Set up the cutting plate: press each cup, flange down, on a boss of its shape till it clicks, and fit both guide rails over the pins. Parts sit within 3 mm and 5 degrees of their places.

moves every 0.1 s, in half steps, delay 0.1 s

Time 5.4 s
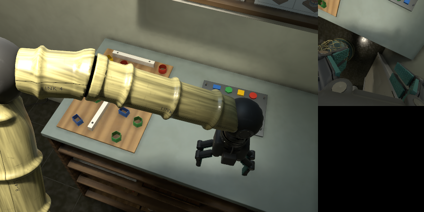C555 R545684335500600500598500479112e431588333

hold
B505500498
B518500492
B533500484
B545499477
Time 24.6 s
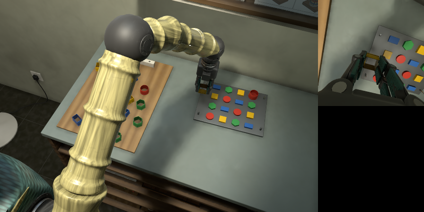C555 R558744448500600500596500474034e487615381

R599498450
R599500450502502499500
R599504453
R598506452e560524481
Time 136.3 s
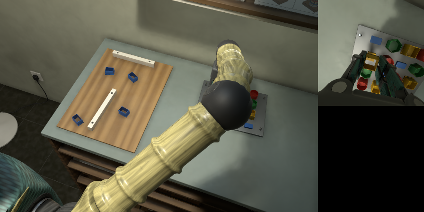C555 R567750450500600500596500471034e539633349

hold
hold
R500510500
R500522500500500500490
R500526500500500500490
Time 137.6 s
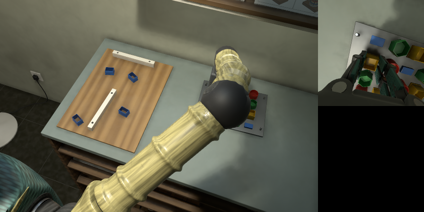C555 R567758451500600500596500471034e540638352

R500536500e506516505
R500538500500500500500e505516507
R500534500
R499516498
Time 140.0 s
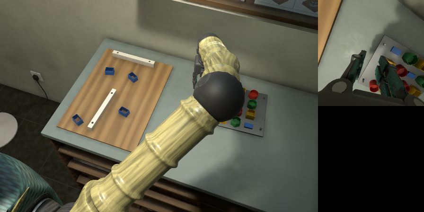C555 R544746458500600500600500496037e533629353

R398494529500468500500e472490529
R398494529500468500500e470492531
R397496530500468500500e471494532
R398496529500470500500e470496533
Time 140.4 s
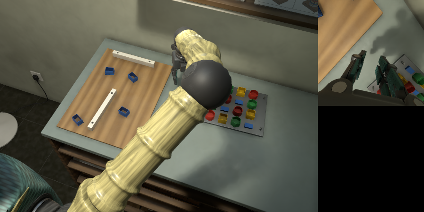C555 R522745464501600500598499520037e526626360

R398496529500470500500e468496534
R398500529501468502500
R398502529501468502500
R398506529500468500500
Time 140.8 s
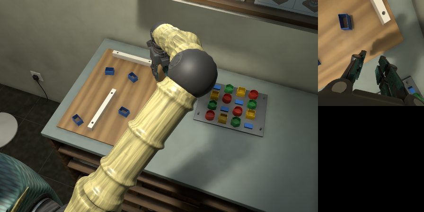C555 R500745471500600500591500543037e518626368

R405508527500470500500e467510540
R413510526501474502500
R429512520501478502500
R443514516500482500500
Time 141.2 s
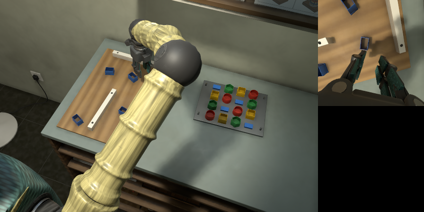C555 R482747476500600500580500560037e511628376

R451512514500486500500
R464510511500488500500
R477508506
R492504503501498502500
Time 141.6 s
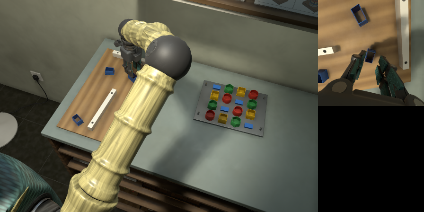C555 R474750478501600500575499567037e506629381

hold
hold
R499498498
hold
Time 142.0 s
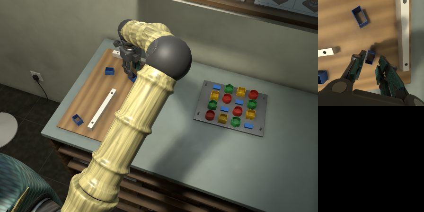C555 R473750478500600501574500567037e507629381

R500500500
R501512497
R501524494e507514507
R501532494
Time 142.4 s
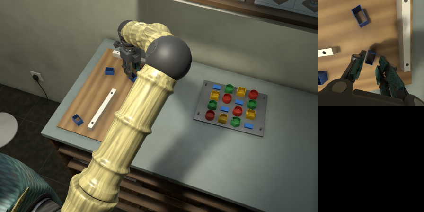C555 R474752478500600500575500567037e508630381

R502530499
R498524501
R497516499
R499510498
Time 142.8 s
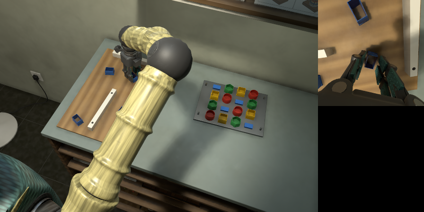C555 R474758478500600500575500567037e508633383

hold
hold
R500498500500500500488
hold
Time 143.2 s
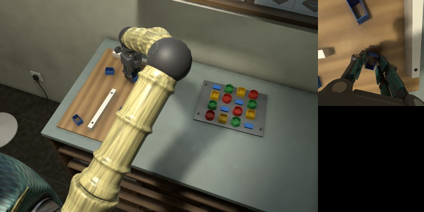C555 R474758478500600500575500567036e508633383

hold
hold
hold
R498494501
R500486500
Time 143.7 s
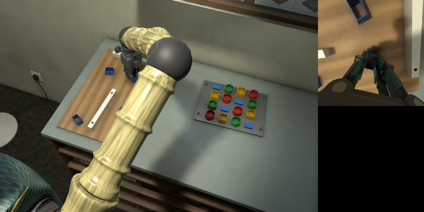C555 R474758478500600500575500567026e508633383

R499472498
R501464497
R513460494500498500500
R528462488500496500500
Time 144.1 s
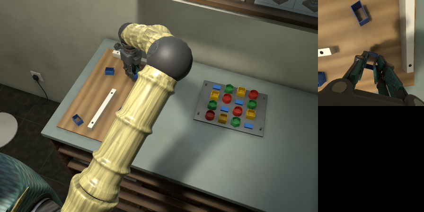C555 R475751477500600501574500567026e508629380

R548470479498492501500e537494465
R565480472497490499500e549502459
R581488466500488500500e556504451
R592492461500486500500e561504443
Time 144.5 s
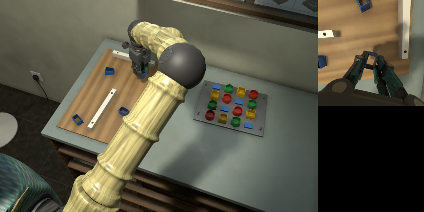C555 R488746471500600500569500572026e518629371

R598494456499484498500e562508442
R600496458499484498500e561510441
R598498459500486500500e558514440
R600498458500486500500e554514438
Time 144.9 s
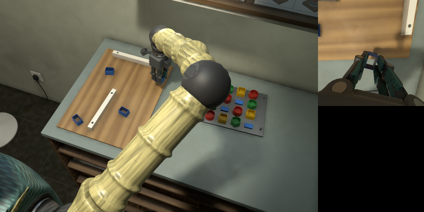C555 R510745462499600500560500580026e532631358

R598496456501484497500e551516440
R598496459501484497500e548518440
R598498459499486498500e545520442
R598498459499486498500e543522443
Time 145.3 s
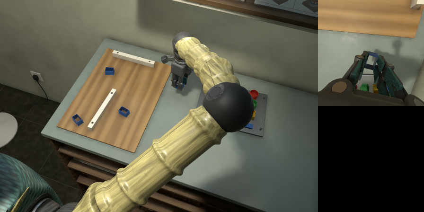C555 R532745453500600500551500586026e543635344

R597498457500484500500
R598500456500484500500
R597504457499486498500
R595506458499486498500e533530453
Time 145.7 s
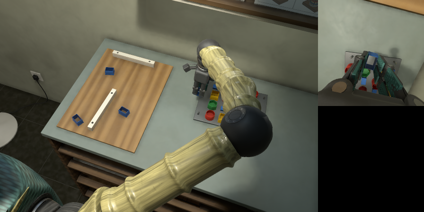C555 R553745443499600500540500591026e551640332

R586510462499486498500e531532457
R576514466501488497500e525528466
R562514474501490497500
R551512479499492498500
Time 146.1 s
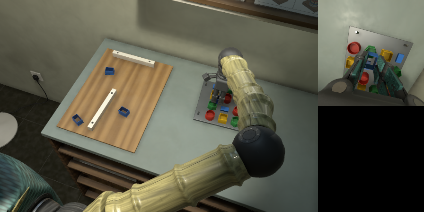C555 R570748436500600500532500595026e557647324

R537510484
R526510489500496500500
R513504494
hold
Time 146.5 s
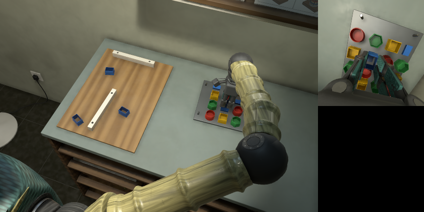C555 R577750433499600500529500596026e559649322

hold
R498498501
hold
R500506500
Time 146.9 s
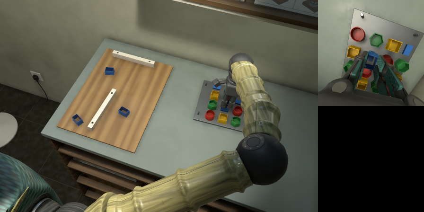C555 R577750433500600500529500596026e559649322

R499514498502500499490
R497520499502500499490
R497520499500502500490
R500518500
